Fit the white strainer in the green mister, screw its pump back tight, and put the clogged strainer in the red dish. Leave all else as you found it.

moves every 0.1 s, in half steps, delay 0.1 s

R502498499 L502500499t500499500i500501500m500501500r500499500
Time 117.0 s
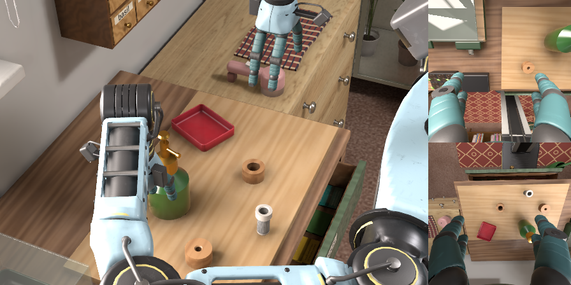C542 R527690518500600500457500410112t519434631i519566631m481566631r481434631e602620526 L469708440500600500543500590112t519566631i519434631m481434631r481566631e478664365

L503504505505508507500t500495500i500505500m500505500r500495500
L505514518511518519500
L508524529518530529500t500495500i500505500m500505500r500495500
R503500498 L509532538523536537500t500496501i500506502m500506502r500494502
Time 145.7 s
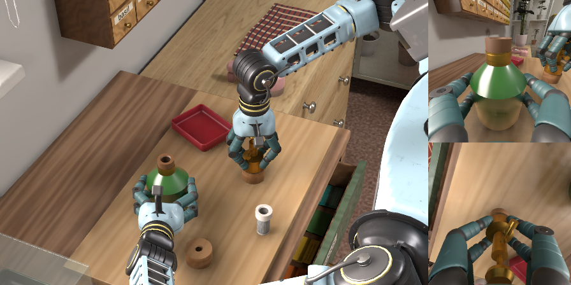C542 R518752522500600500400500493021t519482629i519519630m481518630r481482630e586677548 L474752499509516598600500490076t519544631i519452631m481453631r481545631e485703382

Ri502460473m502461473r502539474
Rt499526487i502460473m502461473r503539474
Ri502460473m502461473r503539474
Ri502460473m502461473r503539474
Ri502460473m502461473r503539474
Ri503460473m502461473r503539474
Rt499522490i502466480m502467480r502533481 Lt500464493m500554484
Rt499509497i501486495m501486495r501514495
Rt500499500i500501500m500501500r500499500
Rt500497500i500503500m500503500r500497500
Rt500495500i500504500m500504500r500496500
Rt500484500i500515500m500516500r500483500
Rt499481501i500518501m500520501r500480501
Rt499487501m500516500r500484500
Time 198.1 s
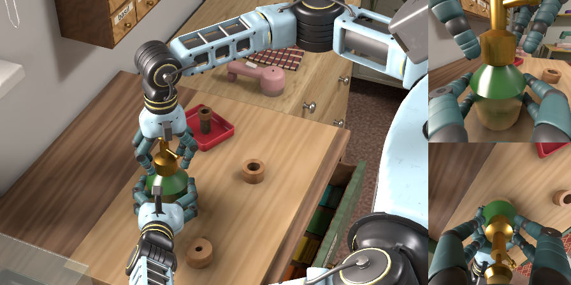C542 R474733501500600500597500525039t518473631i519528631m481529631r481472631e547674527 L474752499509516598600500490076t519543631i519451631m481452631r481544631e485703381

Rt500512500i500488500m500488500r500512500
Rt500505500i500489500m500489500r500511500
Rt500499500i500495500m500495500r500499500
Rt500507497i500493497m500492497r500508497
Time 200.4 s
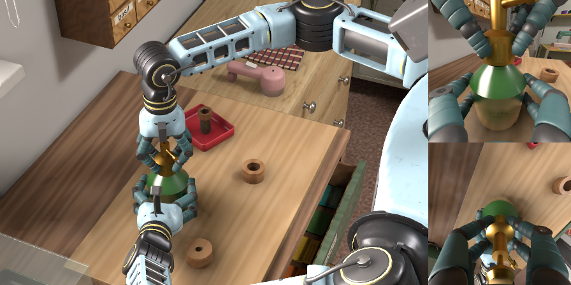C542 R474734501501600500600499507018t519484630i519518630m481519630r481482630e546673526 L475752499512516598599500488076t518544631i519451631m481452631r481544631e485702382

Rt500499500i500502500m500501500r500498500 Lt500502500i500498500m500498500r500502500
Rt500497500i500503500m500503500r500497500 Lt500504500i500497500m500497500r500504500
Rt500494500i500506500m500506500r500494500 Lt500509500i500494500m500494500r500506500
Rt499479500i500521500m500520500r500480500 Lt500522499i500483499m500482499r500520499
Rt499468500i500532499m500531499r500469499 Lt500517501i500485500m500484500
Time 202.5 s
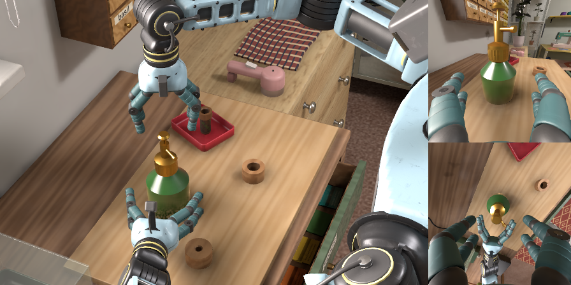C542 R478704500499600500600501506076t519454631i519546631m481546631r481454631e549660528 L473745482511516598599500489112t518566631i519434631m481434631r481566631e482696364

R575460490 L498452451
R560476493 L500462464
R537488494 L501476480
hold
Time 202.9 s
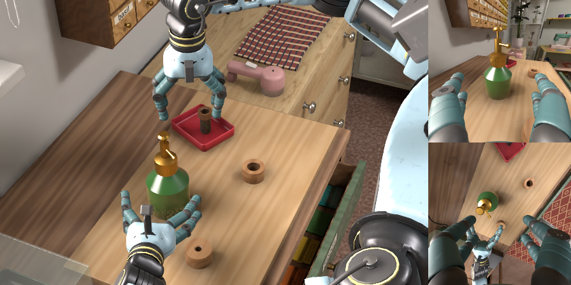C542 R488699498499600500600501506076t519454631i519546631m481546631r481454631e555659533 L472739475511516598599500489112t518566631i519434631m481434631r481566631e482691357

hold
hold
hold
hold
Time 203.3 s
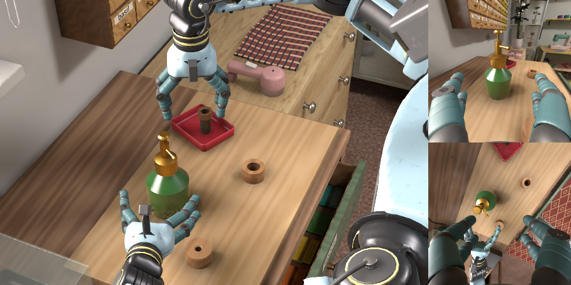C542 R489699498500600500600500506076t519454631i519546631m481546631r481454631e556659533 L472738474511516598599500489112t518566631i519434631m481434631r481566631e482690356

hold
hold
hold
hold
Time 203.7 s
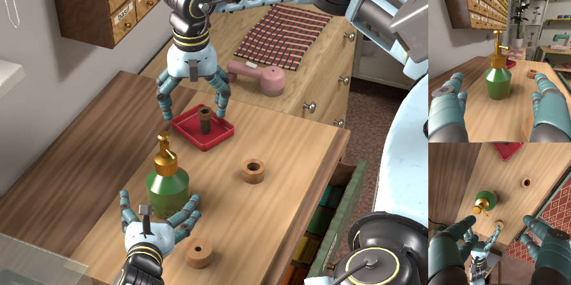C542 R489699498500600500600500506076t519454631i519546631m481546631r481454631e556659533 L472738474511516598599500489112t518566631i519434631m481434631r481566631e482690356

hold
hold
hold
hold
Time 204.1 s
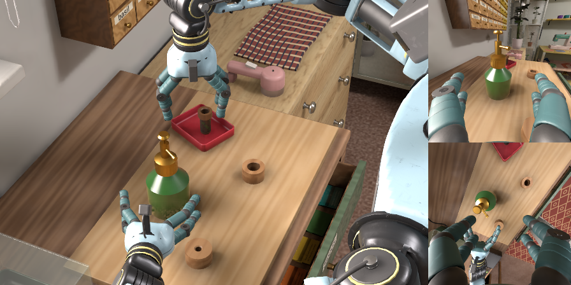C542 R489699498500600500600500506076t519454631i519546631m481546631r481454631e556659533 L472738474511516598599500489112t518566631i519434631m481434631r481566631e482690356

done
